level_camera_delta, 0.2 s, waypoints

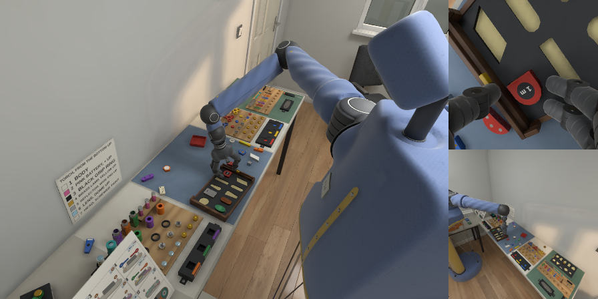R 93 1034 1094, 26 96 9, -91 28 -30, 52, tips 0 -38 177, 15 36 178, -15 36 178. Base. Camera 1901, 5 63 77, 100 -7 0

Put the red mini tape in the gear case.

R496480512500501500491t500506499i500495499m500495499 B500500500
